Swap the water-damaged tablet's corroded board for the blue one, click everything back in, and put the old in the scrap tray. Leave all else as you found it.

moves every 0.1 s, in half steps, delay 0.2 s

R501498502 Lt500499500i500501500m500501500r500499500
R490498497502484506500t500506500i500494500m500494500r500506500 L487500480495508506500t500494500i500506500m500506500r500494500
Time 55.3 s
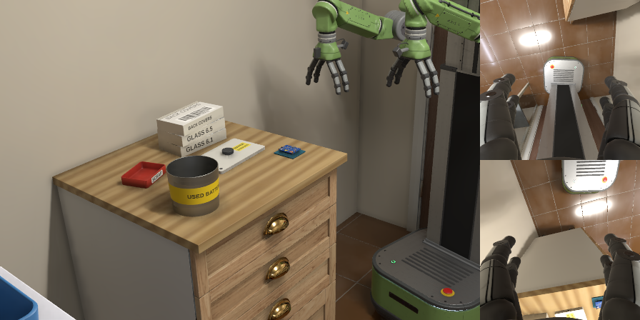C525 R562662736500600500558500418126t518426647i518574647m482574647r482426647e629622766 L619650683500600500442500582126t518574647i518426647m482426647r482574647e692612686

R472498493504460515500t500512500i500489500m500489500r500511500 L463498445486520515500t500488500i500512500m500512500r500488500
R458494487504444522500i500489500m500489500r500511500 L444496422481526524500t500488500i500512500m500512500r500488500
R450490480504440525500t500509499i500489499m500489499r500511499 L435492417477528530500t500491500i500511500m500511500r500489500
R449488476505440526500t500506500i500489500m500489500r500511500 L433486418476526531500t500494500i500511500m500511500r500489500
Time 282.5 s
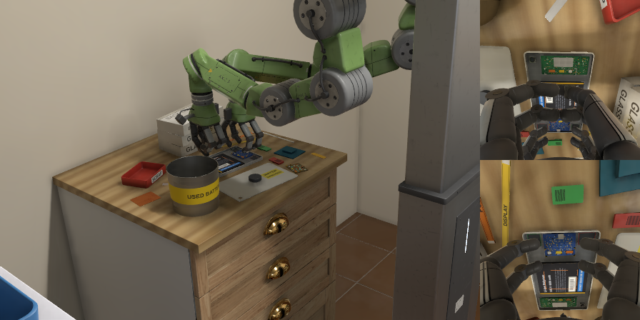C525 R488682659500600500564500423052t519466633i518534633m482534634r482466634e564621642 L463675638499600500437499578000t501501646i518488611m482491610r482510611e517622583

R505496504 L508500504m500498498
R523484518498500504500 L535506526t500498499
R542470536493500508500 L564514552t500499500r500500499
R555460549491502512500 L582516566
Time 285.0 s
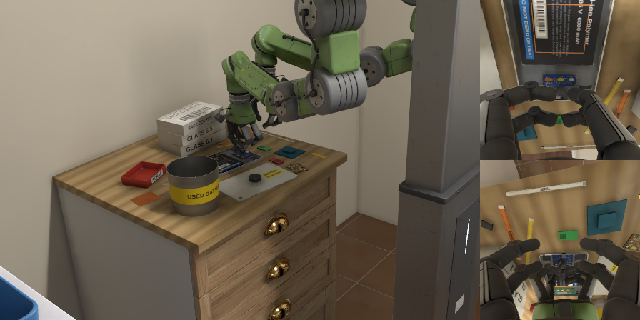C525 R504670674489599491563500422052t519466633i518534633m482534634r482466634e579622646 L488684660499600501437499578000t500499646i518489608m482489608r482511608e524624591

L505520494t500503502
L505524494t500504502
L505526494t500505503
L507528492t500506504
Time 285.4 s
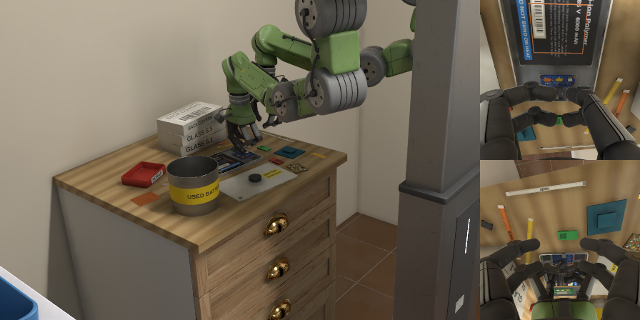C525 R504670674489599491563500422052t519466633i518534633m482534634r482466634e579622646 L488684660498600501437498578000t500496645i518489608m482489608r482511608e524624591

L508528491t500508504
Lt500509505
L508518491t500511505
L508508491t500511506
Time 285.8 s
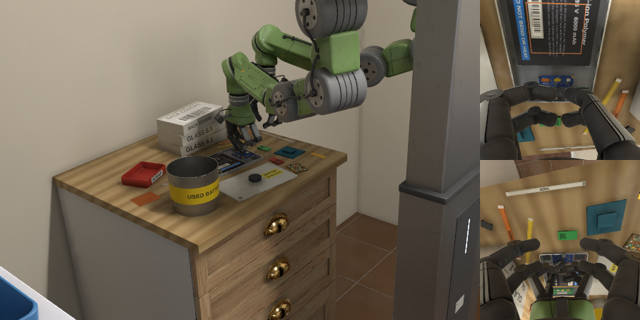C525 R504670674489599491563500422052t519466633i518534633m482534634r482466634e579622646 L488685661498600501437498577000t500495644i518489608m482489608r482511608e524624591

L507498492t500512506
L505486494
L503474498t500510504
L496464495t500502501
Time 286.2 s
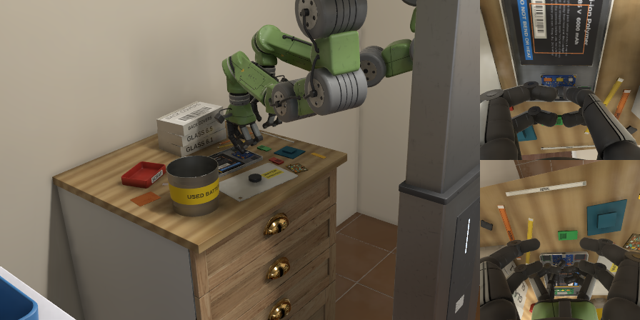C525 R504670674489599491563500422052t519466633i518534633m482534634r482466634e579622646 L488684660499600500437499578000t500500647i518489608m482489608r482511608e524623591

L470464470502500496500t500495497
L441472445505500494500t500493497
L424478432507500492500t500494497
L420478430505500494500
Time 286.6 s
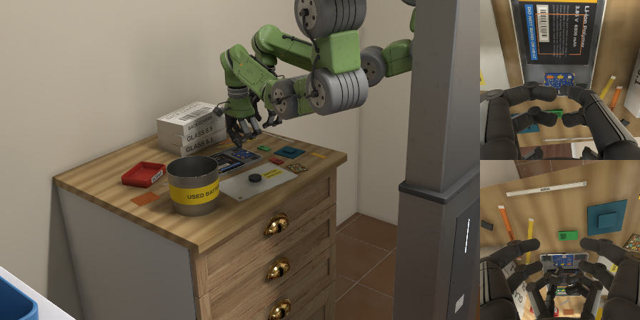C525 R504670674489599491563500422052t519466633i518534633m482534634r482466634e579622646 L483677654502600502437499578000t500503648i518489608m482489608r482511608e522621588

L420478430504500492500
L421480432504500492500
L422480433505500494500
L429480436505500494500
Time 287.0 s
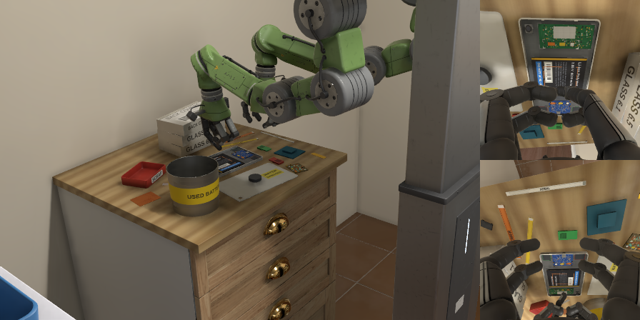C525 R504670674489599491563500422052t519466633i518534633m482534634r482466634e579622646 L466673640508600506437500577000t500500647i518489608m482489608r482511608e516620583

L456486458
L484494482
hold
hold
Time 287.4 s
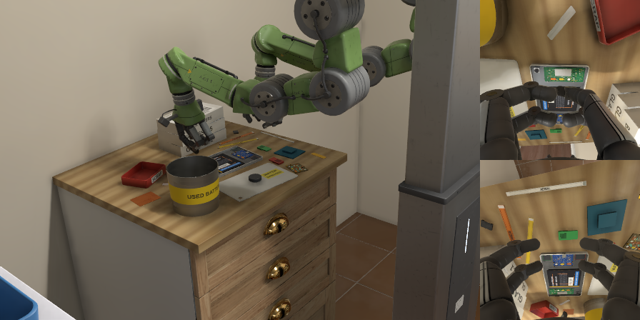C525 R504670674489599491563500422052t519466633i518534633m482534634r482466634e579622646 L456670632511599509437500578000t500500647i518489608m482489608r482511608e511618581

L504498502
hold
hold
L501500502
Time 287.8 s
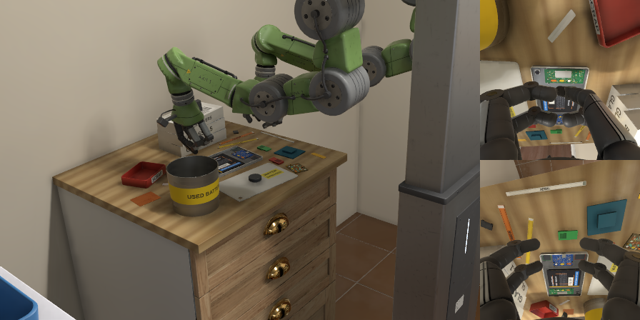C525 R504670674489599491563500422052t519466633i518534633m482534634r482466634e579622646 L456670632511599508437500578000t500500647i518489608m482489608r482511608e511618581

hold
L503498500
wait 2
R510504503499516498500t500505497i500494497m500494497r500506497e501508502 Le498498501
R515510506499530498500t500511497i500489497m500489497r500511497
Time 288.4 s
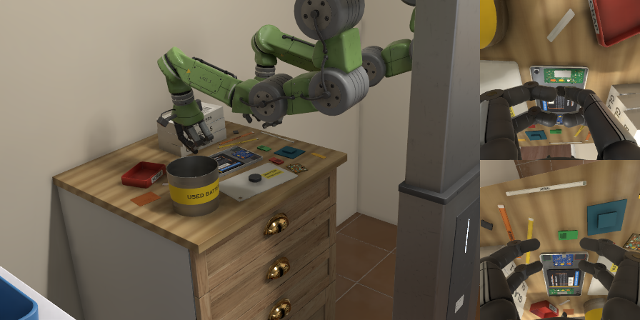C525 R504670674489599491563500422052t519466633i518534633m482534634r482466634e579622646 L456670632510599508437500577000t500500647i518489608m482489608r482511608e511618581

R519512508499538498500t500511497i500488497m500488497r500511497
R517512510499538498500t500507499i500490499m500491499r500509499 L503498500
R520512510499538496500t500506500i500488500m500489500r500511500
R517512510499536496500t500508500i500489500m500489500r500511500
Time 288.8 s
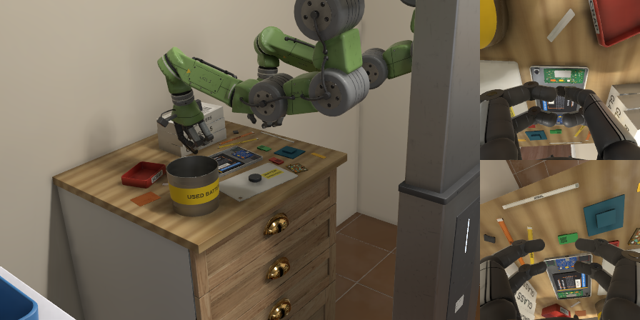C525 R507673676489599493543499410030t519477630i518523631m482523631r482476631e582623645 L456670632511599508437500577000t500500647i518489608m482489608r482511608e511618581

R517512510499538498500t500509500i500495500m500495500r500505500
R519514508499538498500t500507500i500496500m500495500r500505500
R519512508499538498500t500502497i500489494m500489494r500511494
R519512508499536496500t500497500i500498500m500498500r500503500
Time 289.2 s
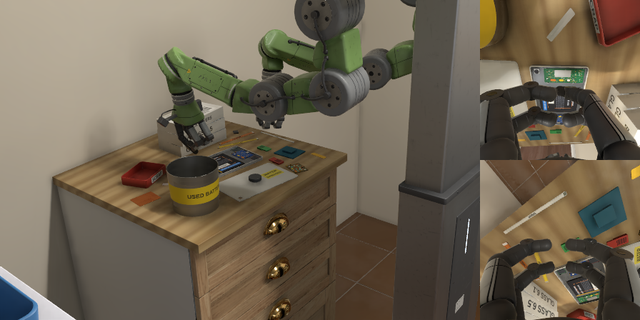C525 R510676678489599495517497401013t519486631i518514631m482515631r482485631e585624645 L456670632511599508437500577000t500500647i518489608m482489608r482511608e511618581

R517512510499536496500t500499500i500499500m500499500r500501500
R517512510500538497500t500509496i500489494m500488494r500512494
R517512510500538497500t500502501i500502501m500502501r500498501
R517512510500538497500t500501502
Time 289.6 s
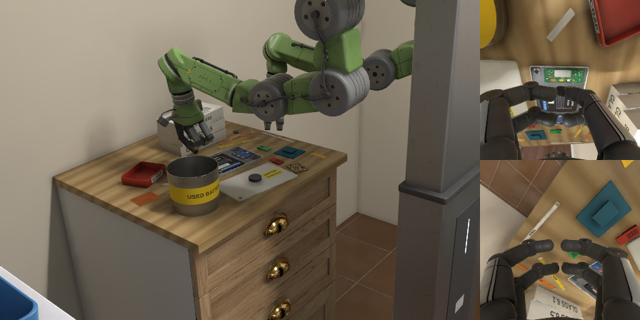C525 R514678680491600497490496401006t519487629i518509629m482509629r482491629e587624644 L456670632511599508437500577000t500500647i518489608m482489608r482511608e511618581

R519514508499536496500t500497503i500508504
R519514508499536496500
R517512510501538494500
R517510510502538496500
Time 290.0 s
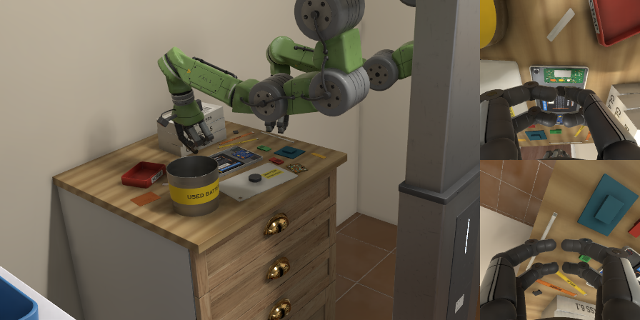C525 R517681682493600499464497407008t519488631i518512630m482512630r482488630e588624644 L456670632511599508437500577000t500500647i518489608m482489608r482511608e511618581

R516510508500538497500
R517512510500536497500
R517514510501536494500
R516512508501534494500
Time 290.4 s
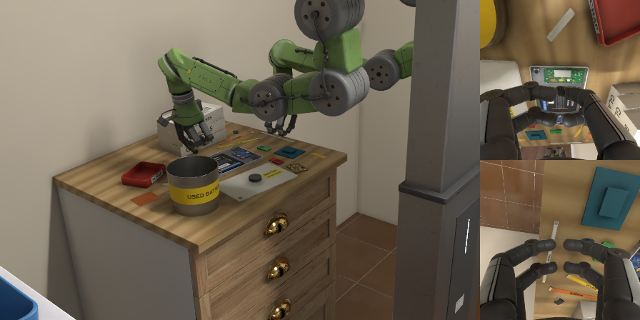C525 R520683684495600501442498418009t519488631i518512630m482512630r482488630e589624643 L456670632511599508437500577000t500500647i518489608m482489608r482511608e511618581

R511506504500524497500
hold
hold
hold
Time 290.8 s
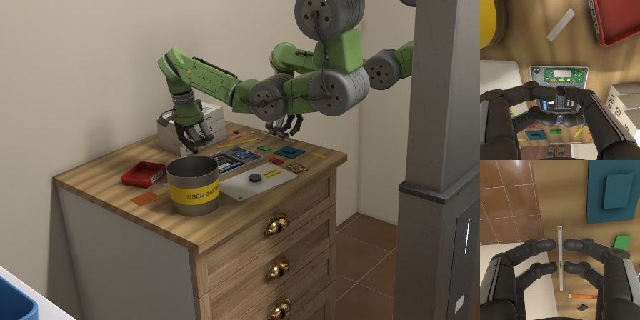C525 R523686686499600502427500432009t519488631i518512630m482512630r482488630e589624644 L456670632511599508437500577000t500500647i518489608m482489608r482511608e511618581

R502508499
R500516497
R500516497
R502510499501500502500
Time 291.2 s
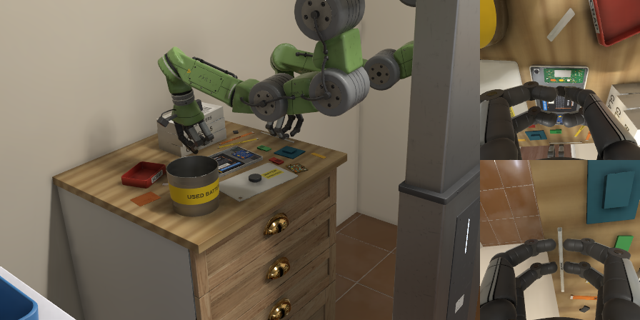C525 R522688685499600502427500431009t519488631i518512630m482512630r482488630e589624644 L456670632510599508437500577000t500500647i518489608m482489608r482511608e511618581

R503508500
R504508499
R502508499
R502506499
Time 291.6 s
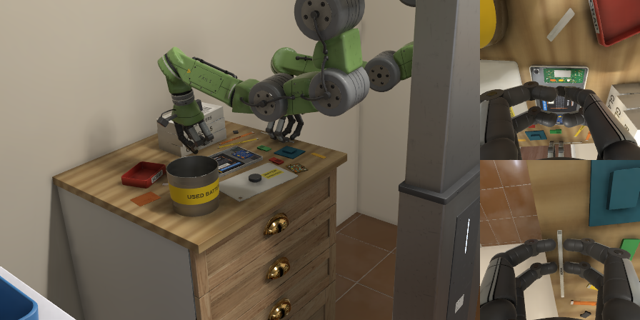C525 R523690686498600502427500431009t519488630i518512630m482512630r482488630e589625643 L456670632510599508437500577000t500500647i518489608m482489608r482511608e511618581

hold
hold
R502504499t500505501i500496501m500495500r500505500
hold
Ri500496501
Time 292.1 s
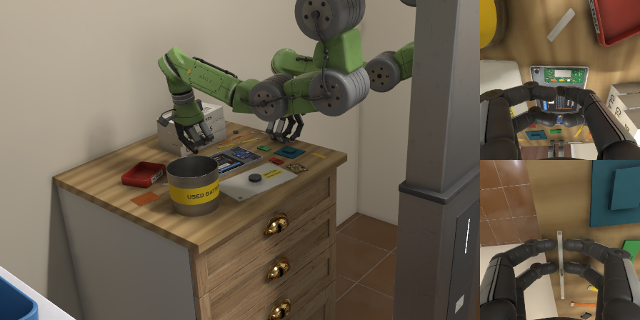C525 R522690686498600502427500431007t519489630i518512630m482512630r482489631e589625644 L456670632510599508437500577000t500500647i518489608m482489608r482511608e511618581

Rt500503501i500496501m500495500r500505500
Rt499500500i500498499m500498499r500502499
R503506498t500501499i500496498m500496498r500504498
Rt500501498
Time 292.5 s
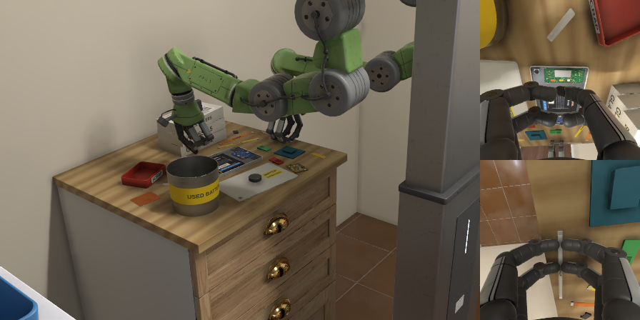C525 R522690686498600502427500431001t518492630i518509630m482508631r482492631e589625644 L456670632510599508437500577000t500500647i518489608m482489608r482511608e511618581

hold
R503502498m500497498
R503494498
R504486499i500497499r500504498
R502478499t500501500i500498499
R500480497500492500500
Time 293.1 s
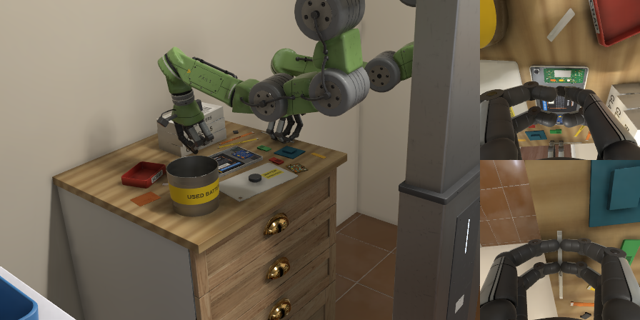C525 R522689686498600502427500431000t519492629i518508630m482508631r482493631e589625643 L456670632511599508437500577000t500500647i518489608m482489608r482511608e511618581

R495486494500480500500
R483492488500470500500
R470496480500464500500
R458496471500462500500
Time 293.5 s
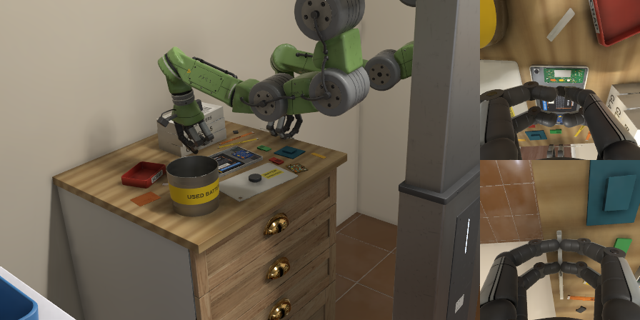C525 R521686684498600502436500423000t519492630i518508630m482508630r482493631e589624644 L456670632510599508437500577000t500500647i518489608m482489608r482511608e511618581

R448496464500462500500
R446498461500460500500
R452498466500460500500
R458498471498462501500
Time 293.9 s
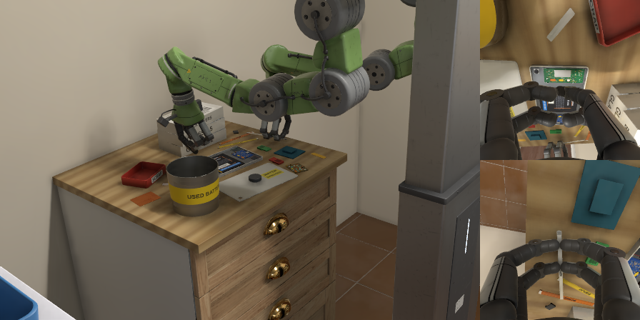C525 R511686678498600501460500408000t519492630i518508630m482508630r482493631e582624644 L456670632510599508437500577000t500500647i518489608m482489608r482511608e511618581

R462498473500462503500
R461498472500462503500
R462500473500462500500
R460498473500462500500
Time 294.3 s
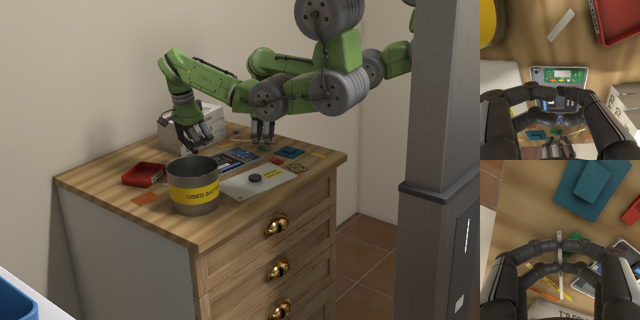C525 R503686673497600501483500401000t519492630i518508630m482508630r482493631e576623644 L456670632510599508437500577000t500500647i518489608m482489608r482511608e511618581

R460498473500462500500
R462498473500462503500
R462498473500462503500
R462498473500462500500
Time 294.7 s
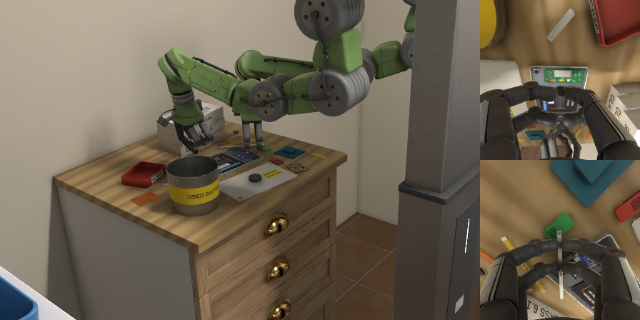C525 R494686667498600500510500401000t519492630i518508630m482508630r482493631e569622644 L456670632510599508437500577000t500500647i518489608m482489608r482511608e511618581

R461498472500462500500
R462498473500464500500
R462498473500462503500
R462498473500462503500
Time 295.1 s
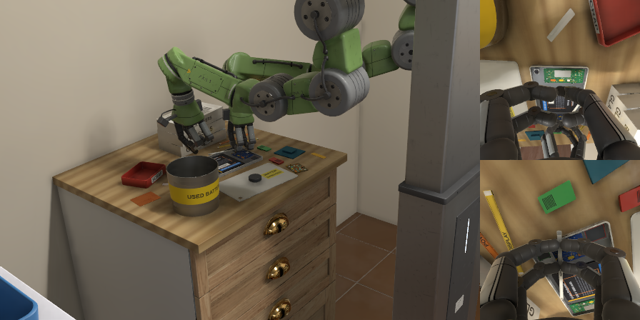C525 R485686661498600499540500408000t519492630i518508630m482508630r482493631e561620643 L456670632510599508437500577000t500500647i518489608m482489608r482511608e511618581

R462498473501462502500
R470496480500470500500
R487498490
hold
